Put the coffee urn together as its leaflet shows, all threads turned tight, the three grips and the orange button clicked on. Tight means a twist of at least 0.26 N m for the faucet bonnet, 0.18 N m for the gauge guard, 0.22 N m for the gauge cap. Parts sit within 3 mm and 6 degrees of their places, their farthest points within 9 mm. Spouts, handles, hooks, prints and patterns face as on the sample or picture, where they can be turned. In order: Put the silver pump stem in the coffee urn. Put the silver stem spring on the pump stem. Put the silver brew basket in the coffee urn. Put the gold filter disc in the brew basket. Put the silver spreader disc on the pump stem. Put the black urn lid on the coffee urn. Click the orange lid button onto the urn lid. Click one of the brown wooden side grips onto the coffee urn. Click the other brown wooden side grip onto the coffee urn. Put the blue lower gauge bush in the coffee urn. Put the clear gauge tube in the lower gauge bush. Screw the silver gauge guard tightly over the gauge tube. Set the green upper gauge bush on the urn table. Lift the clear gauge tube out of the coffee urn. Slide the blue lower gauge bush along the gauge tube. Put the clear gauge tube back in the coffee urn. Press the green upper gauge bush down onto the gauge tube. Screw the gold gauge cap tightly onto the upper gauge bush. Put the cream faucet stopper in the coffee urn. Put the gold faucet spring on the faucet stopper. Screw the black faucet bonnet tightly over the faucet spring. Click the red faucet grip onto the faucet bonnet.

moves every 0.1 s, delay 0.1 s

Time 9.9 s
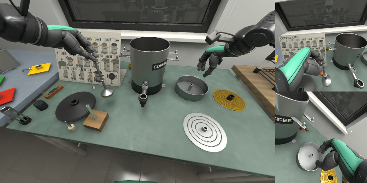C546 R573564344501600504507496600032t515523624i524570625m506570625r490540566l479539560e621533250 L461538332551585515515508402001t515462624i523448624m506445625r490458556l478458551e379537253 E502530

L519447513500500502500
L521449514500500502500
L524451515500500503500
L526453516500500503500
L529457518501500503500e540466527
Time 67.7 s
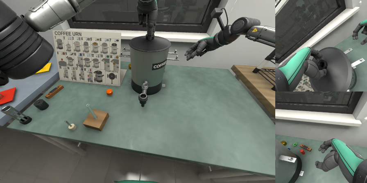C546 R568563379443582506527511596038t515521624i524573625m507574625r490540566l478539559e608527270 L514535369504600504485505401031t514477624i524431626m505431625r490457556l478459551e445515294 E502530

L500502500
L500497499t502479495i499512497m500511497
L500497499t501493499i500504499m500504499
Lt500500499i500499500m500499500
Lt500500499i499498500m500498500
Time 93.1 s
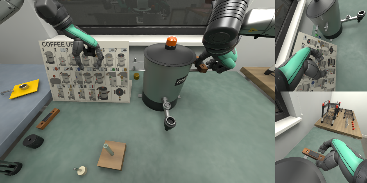C546 R562550335492586550600506505030t515524624i524569626m507570626r490540566l479539559e610511262 L453552335479597485421474444039t516480625i524426626m506427625r490460566l478461559e392532272 E502530

R502500507487499513500
R502501508486499512500
R502501509484499511500
R501502509483499507500
R501502510482498503500t500502501i500497500m500497500
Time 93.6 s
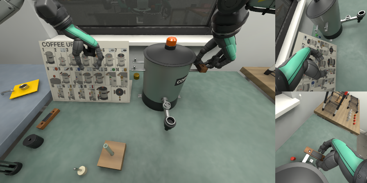C546 R562551338473593526596528502030t515524624i524569626m507570626r490540566l479539559e609511264 L453552335479597485421474444039t516480625i524426626m506427625r490460566l478461559e392532273 E502530

R500502510482498501500t500504501i500495500m500494500e479491517
R500501509483498501500t500505500i500495500e478488515
R500500506490499500500t500506500i500494500m500494500e484491510
R500500502496499500500t500502499i500499499m500499499
R499500500t502516495i499493497m499493496r500500499l500500499
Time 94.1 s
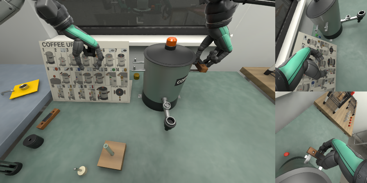C546 R563552341471596501596529497022t515527625i524564626m507564626r490540566l479539559e600508271 L453552335479597485421474444039t516480625i524426626m506427625r490460566l478461559e392532272 E502530

Rt504530488i498486495m499486493r500500497l500500497
Rt505538482i497481493m499481491l501500497
Rt505536483i497481493r500500497
Rr500500497l501501498
Rr500500497l500500498
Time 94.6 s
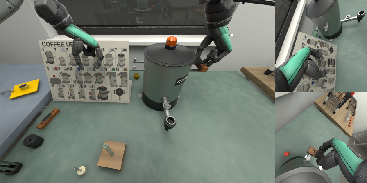C546 R562552341471596501596529497018t515531624i524564625m507564625r490540563l479539556e599508272 L453552335479597485421474444039t516480625i524426626m506427625r490460566l478461559e392532273 E502530

Rr500500497l500500498
Rr500500497l500500498
hold
R500502500r500501498l500501498
R500506500
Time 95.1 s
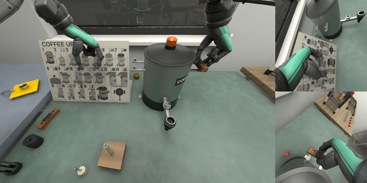C546 R562552341471596501596529497018t515531624i524564625m507564625r490540558l479540553e599508272 L453552335479597485421474444039t516480625i524426626m506427625r490460566l478461559e392532273 E502530

R500509500e500499500
R500512500r499501499l500501499e500496498
R500516500e501498498
R500519500t505537483m498484493r500501499l500501499
R499518501
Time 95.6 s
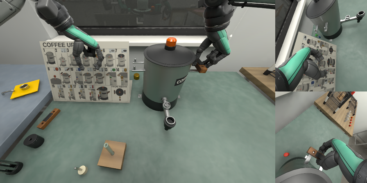C546 R563554342471596502596529498018t515528624i523561624m507561622r490541557l478541551e599507272 L453552335479597485421474444039t516480625i524426626m506427625r490460566l478461559e392532273 E502530

hold
R503505501t504535483i499489496m499491497r499502499
Rt504529486i499491497
hold
R502500500500500500500
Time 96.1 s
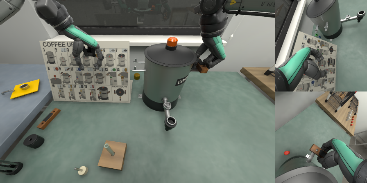C546 R561558341471596501596529498000t516538622i523553622m505547618r489543556l478542551e600508272 L453552335479597485421475444039t516480625i524426626m506427625r490460566l478461559e392532273 E502530

Rm500497499
Rt503529485i498490496
Rm500497498
R501500500500500500500
Rm500496498
Rt503528486m500496498
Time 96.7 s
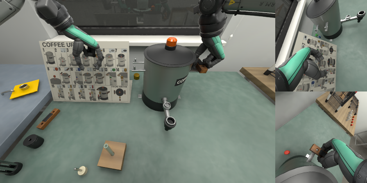C546 R560558342470596500596530499000t516539622i522554622m505547619r489544556l478542551e599508272 L453552335479597485421474444039t516480625i524426626m506427625r490460566l478461559e392532273 E502530

hold
R500500500500500500500m500496497
hold
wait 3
R504500500501501499500t501516494i499494498m499497499 L490506495500504500500
R508500500501502499500t500501500i500499500m500499500 L478514489500508500500
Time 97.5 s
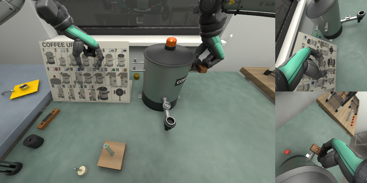C546 R560558341470595500595530499000t516539622i522554623m506547618r489544556l478542551e599508272 L453552335479597485421474444039t516480625i524426626m506427625r490460566l478461559e392532273 E502530

R508500500t500499500i500501500m500501500 L467521483500512500500
R506500499500501499500i500502500m500503500 L463524480500515500500
Rt501502499i500503500m500503500 L460525478500517500500
Rt501502498i500503500m501503500 L459526478499518500500
Rt500496499i501510501m501513503r500500503l500499501 L459527477499518500500
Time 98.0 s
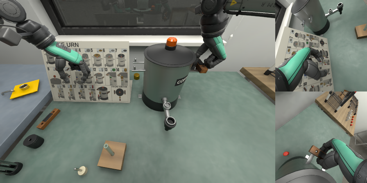C546 R562558341471596501596529498006t516532623i522556623m506549619r489544556l478542551e600508271 L435564326476597491410474465039t516480625i524426626m506427625r490460566l478461559e382536260 E502530

Rt499493500i501512502m501516505r500497506l501498505 L459527477500517500500
R502499500t499492501m500515505r500499504l500499504 L459526477500517500500
R501496500t499493501i501505501m500509503r500498505l500500504 L459527478500517500500
R500486500t500498501m500505502r501499505l501499504 L459529479500517500500
R499476500t500499501i501503501m500504501r501498503e495488498 L460530479500516500500
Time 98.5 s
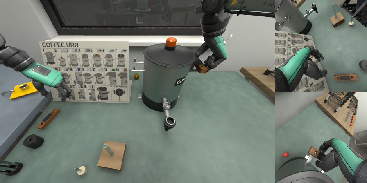C546 R563558342471596501596529498032t515522624i523569625m507568624r490541563l478540556e600508271 L414578315474597499404474493039t516480625i524426626m506427625r490460566l478461559e374536242 E502530

R499473500501500500500r500500502l501499503e494484497 L462531480500517500500
R500476500502499499500e496484494 L466532482500516500500
R506479500506496498500r500500501e504486488 L476528488500514500500
R513482502511493498500e512489482 L487523492499511501500
R522478504515492498500 L495512497
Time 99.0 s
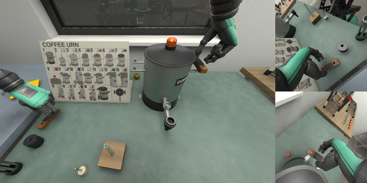C546 R564546342473596505596527503035t515522625i524571626m507572625r490540566l479539559e599501269 L398593307475597505405475519039t516480625i524426626m506427625r490460566l478461559e372534232 E502530

R529473505517491497500 L499504499500502500500
R533466506519492498500
R535463506519492498500
R537460507519493499500
R537459507519493500500
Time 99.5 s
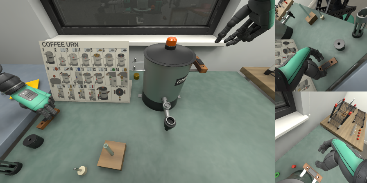C546 R579530346473591530595520524035t515522625i524571626m507572625r490540566l479539560e610501255 L397595306475597506406474522039t516480625i524426626m506427625r490460566l478461559e372534232 E502530

R537458508520493501500
R535458507519494501500
R530464506516495501500
R522473505512496501500
R512485503
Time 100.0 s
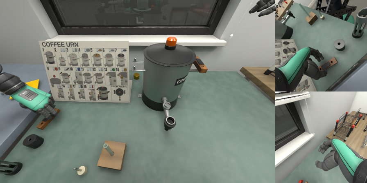C546 R596509350467578553591512539035t515522625i524571626m507572625r490540566l479539560e619506244 L397595306475597506406474522039t516480625i524426626m506427625r490460566l478461559e372534232 E502530

R504494501
hold
hold
L497503499t500498499i500502499
L495506499500500501500t500494499i500504499m500502500r500500499
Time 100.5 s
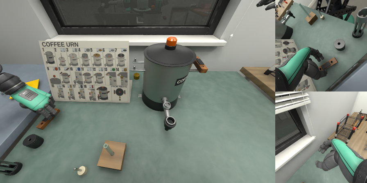C546 R598507351466576555591511540035t515522625i524571626m507572625r490540566l479539560e620507243 L397595306475597506406474522038t516480625i524426626m506427625r490460566l478461559e372534232 E502530

L495511500t499498500i500503500r500501500
L498514500t500499500i500501500m500501500r499500500
L500515500t500495499i500502500m500503500r500500499l501500499
L500513500t500496500i500504500m500504500r500499500l501500500
L500508500m500504500
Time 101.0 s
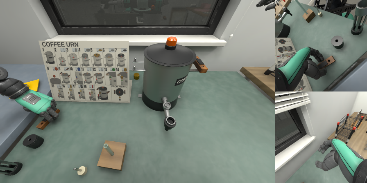C546 R598507351466576555591511540035t515522625i524571626m507572625r490540566l479539560e620507243 L396601306474596506406474522029t515474624i524431625m506430625r490460565l479461559e372535232 E502530

Lt500498500i500504500m500504500r500500501l500500501
Lt500497500i500504500m500504500
R500500500 Li500504500m500504500
Lt500502500i500499500m500504500
Lt500497500i500501500m500501500
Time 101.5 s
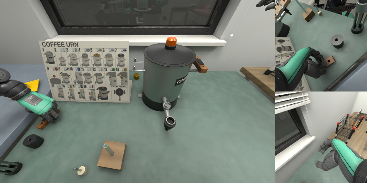C546 R598507351466576555591511540035t515522625i524571626m507572625r490540566l479539560e620507243 L396602306474596506406474522022t515473624i524436625m506435625r490460566l479461560e372535233 E502530

Lt501491498i499503499m500501499r500500498l500500498
Lt501485496i499505499m500503498r500500497
Lm500504498r500500497l501500497
Li499506498m500506498r500500497
Li499507498r500500497l501499498
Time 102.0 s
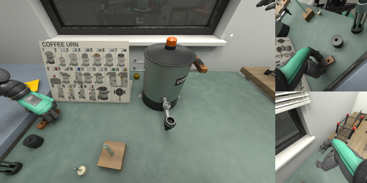C546 R598507351466576555591511540035t515522625i524571626m507572625r490540566l479539560e620507243 L396602306474596506406474522020t515471624i523436625m506436625r490460563l479461557e372535233 E502530

L500497500t501489497r500500497l501500498
L500490500500498500500r500500497l500500498
L502485501500494500500
L506485502500489500500r500499497l500500498
L510485505500484499500
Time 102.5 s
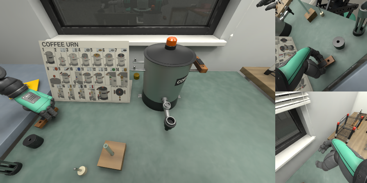C546 R598507351466576555591511540035t515522625i524571626m507572625r490540566l479539560e620507243 L396598306474596504405474518020t515471624i523436625m506436625r490460559l479460554e372534232 E502530

L513483507500481499500
L516481509500480499500r500499499l500499499
L518480509500480500500
L520480509500480500500
L520480510500480500500r499499499l500499499
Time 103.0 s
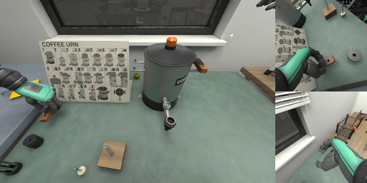C546 R598507351466576555591511540035t515522625i524571626m507572625r490540566l479539560e620507243 L404590310475597496404474485020t515471624i523436625m506436625r490459557l478459552e372533232 E502530

L520480510501480499500
L520480510501480499500
L521481509500480499500
L521481510500480500500
L521481510500479500500
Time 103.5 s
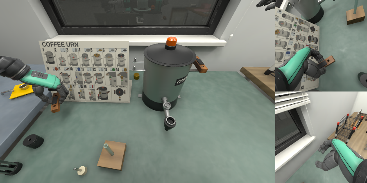C546 R598507351466576555591511540035t515522625i524571626m507572625r490540566l479539560e620507243 L414580314479597488415476453020t515471624i523436625m506436625r490458556l478458551e373534234 E502530

L521481510500479500500e502499512
L521481509500480500500
L521481509500480500500
L521482509500480499500
L520482509500480500500
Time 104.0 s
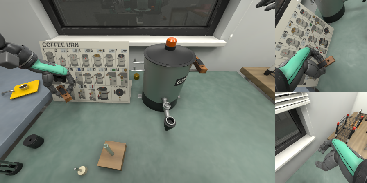C546 R598507351466576555591511540035t515522625i524571626m507572625r490540566l479539560e620507243 L425571319484597481437476426020t515471624i523436625m506436625r490458556l478458551e374534241 E502530

L521483509500480500500
L521483509500479500500
L521483509501479500500
L521483509501480500500
L521484508500480500500
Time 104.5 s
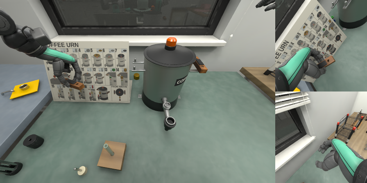C546 R598507351466576555591511540035t515522625i524571626m507572625r490540566l479539560e620507243 L436562324492597478467477409020t515471624i523436625m506436625r490458556l478458551e377535250 E502530

L521484508500480500500
L522485508500480500500
L522485508500480501500
L522485508500480501500e518492526
L521486508500480500500e520490525
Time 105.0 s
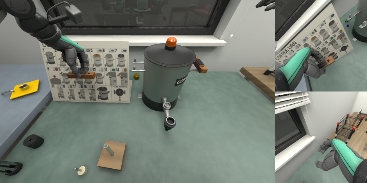C546 R598507351467576555591511540035t515522625i524571626m507572625r490540566l479539560e620507243 L447555328500597477500477403020t515471624i523436625m506436625r490458556l478458551e385534263 E502530

L521486507500480500500
L522486507500479500500
L522488507500479501500e523482521
L522488508501480501500e521476517
L522487507501480501500e520471513
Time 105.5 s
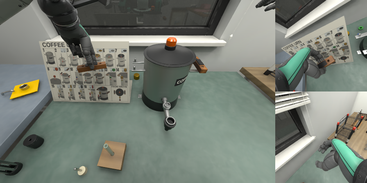C546 R598507351467576555591511540035t515522625i524571626m507572625r490540566l479539560e620507243 L458548332508597479535477409020t515471624i523436625m506436625r490458556l478458551e395529275 E502530

L523489507501480500500e522472512
L522488507500480500500e525470511
L522490507500480500500e526470509
Re501505502 L523491507501479500500e528471508
L524491506501479500500e531470506
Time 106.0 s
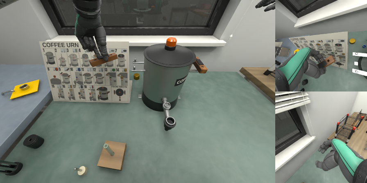C546 R598507351467576555591511540035t515522625i524571626m507572625r490540566l479539560e620507243 L469543336515598483564478426020t515471624i523436625m506436625r490458556l478458551e407514282 E502530

L524493506501480500500e532473505
L524493506501480500500e533474503
L524495506501480500500e536477503
L524496505500480500500e538478501
L525499505500480500500e539481499
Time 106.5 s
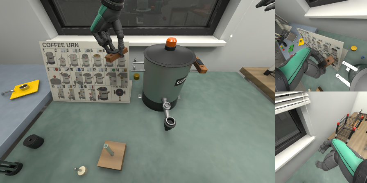C546 R598507351466576555591511540035t515522625i524571626m507572625r490540566l479539560e620508244 L482540340519598490586479453020t515471624i523436625m506436625r490458556l478458551e423501284 E502530

L525501505500480500500e539484498
L525505504501480500500e539491500
L524507503501480500500
L519511502500482500500
L513512502500486500500
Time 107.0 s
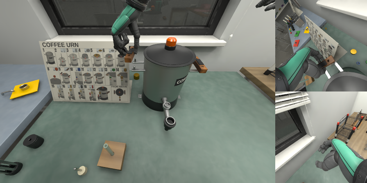C546 R598507351466576555591511540035t515522625i524571626m507572625r490540566l479539560e620508244 L494543342521598498597479486020t515471624i523436625m506436625r490458556l478458551e443495284 E502530

L506509501500491500500
hold
L500500499
L500499499500500500500
hold
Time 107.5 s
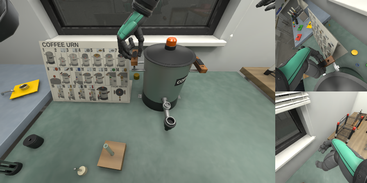C546 R598507351466576555591511540035t515522625i524571626m507572625r490540566l479539560e620508243 L497546343521598500598479497020t515471624i523436625m506436625r490458556l478458551e448498286 E502530

L500501500
L500504501500500502500
L499508501500500504500
L500511500
L500513500
L499513500
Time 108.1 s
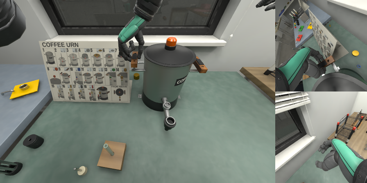C546 R598507351466576555591511540035t515522625i524571626m507572625r490540566l479539560e620508243 L496549343517598500598483497020t515471624i523436625m506436625r490458556l478458551e450499286 E502530

L499512500
L500508500
hold
hold
hold
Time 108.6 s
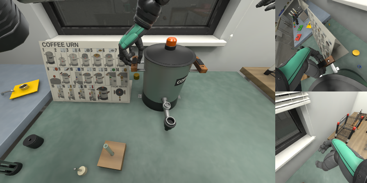C546 R598507351466576555591511540035t515522625i524571626m507572625r490540566l479539560e620508243 L496553343517598500598483497019t515471624i523436625m506436625r490458556l478458551e449500287 E502530

Lt500489498i500506499r500499499
hold
L501501500t500485496i499507498m499507497r500499500
L501504500t502473490i498513495m499513494r500500501l501500501
L500508500t504464484i497518493m499517492
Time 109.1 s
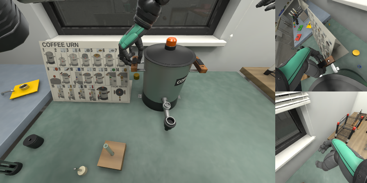C546 R598507351466576555591511540035t515522625i524571626m507572625r490540566l479539560e620508243 L496553343517598500598483497019t515471624i524437625m506436625r490457556l478458551e449501287 E502530

L500511500
L501513500t504464483i497518493m500517492r500500499l500500499e500501500
L501516500m500516493
L501518500t505462482
L501518500
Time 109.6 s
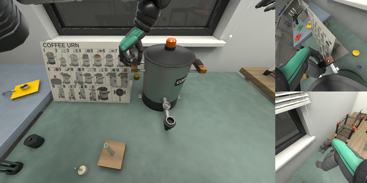C546 R598507351466576556591511540035t515522625i524571626m507572625r490540566l479539560e620509244 L496555344517598501598483497017t515471624i523439624m506439623r490458556l478458551e449501288 E502530

hold
Lt504466483m500509496r500499500
L496497500t504471485i499511497m500503500
hold
L498499499500500500500i499511496
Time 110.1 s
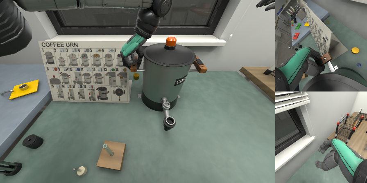C546 R598507351466576555591511540035t515522625i524571626m507572625r490540566l479539560e619508243 L497560343519598499598481497000t515462622i522446622m505451619r490457556l478458551e448502288 E502530

Lt504470485
Lm500503498
hold
Lt503474488i498511495
L496498500t501488495i499505498m500501499
L494497501501500502500t500501500i499500500m500500501
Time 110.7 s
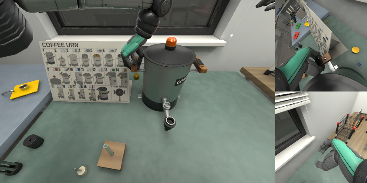C546 R598507351466576555591511540035t515522625i524571626m507572625r490540566l479539560e619508243 L497560343520598499598480497000t516462622i524446623m505452619r490457556l478458551e448502288 E502530

Li500499500m500499500
L495497501501500502500t500500499i500498500m500498500
Lt500498499i500497500m500497500
Lt500500499i500496501m500495501
Lt500505500i501490502m500487504r500502503l500501504
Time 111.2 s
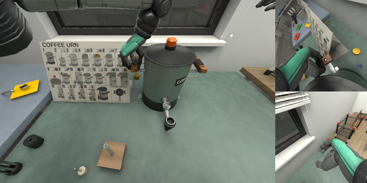C546 R598507351466576555591511540035t515522625i524571626m507572625r490540566l479539560e620508243 L496560343518598499598482497008t515469623i523443623m505449619r490457556l478458551e448502288 E502530

Lt500507501i501490502m500486505r500501503l500501503
L499498500t500507501i500492501m501488504r500502506l501502506
Lm501493502r500501504l500500503
Lt500501501l500500503
Li500499500r500500502
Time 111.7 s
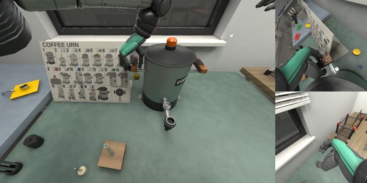C546 R598507351466576555591511540035t515522625i524571626m507572625r490540566l479539560e620508243 L496559343517598499598483497029t515477624i524432625m506432625r490459562l478460557e448502288 E502530

Lr500500502
Lt500499500r500500502l501500501
Lm500499500r500500502
hold
Lr500501501l500501501
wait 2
L500499500
L500490499
L500479499t500501499i500499500m500499500
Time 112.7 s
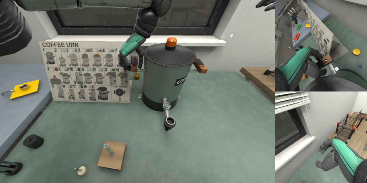C546 R598507351466576555591511540035t515522625i524571626m507572625r490540566l479539560e620508243 L496559343517598499598483497030t515476625i524431625m506431625r490460566l478461559e448502288 E502530

L501472499t500507499i500493500m500493500
L501474499500501500500t500508500i500493500
L498480500500505500500
L495486501500510500500
L487489502500515500500t500505500
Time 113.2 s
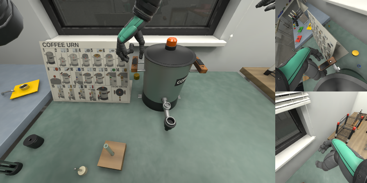C546 R598507351466576555591511540035t515522625i524571626m507572625r490540566l479539560e620508243 L496548343518598499598482493043t515482624i524424625m507424625r490460566l478461559e449499286 E502530

L479489503500518499500t500501500e474489494
L472487505499519499500
L470486507499520499500t500499500
L469484509499520499500
L467484510500520499500
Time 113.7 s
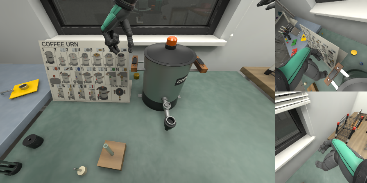C546 R598507350466576555591511540035t515522625i524571626m507572625r490540566l479539560e620508243 L484541345518598492591481462045t515483624i524424625m507424625r490460566l478461559e436494283 E502530

L466484511500520499500
L466484512499519499500e473499491
L467484513499519499500e478499492
L467485515499520499500e480500493
L468487515499520500500
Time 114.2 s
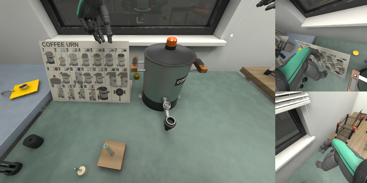C546 R598507351466576555591511540035t515522625i524571626m507572625r490540566l479539560e620508243 L467533351516598485572478434044t515483624i524424625m507424625r490460566l478461559e422493279 E502530

L469487515499520499500
L470489515499520499500
L471490516499520499500
L472493516499519500500
L473496514499519500500
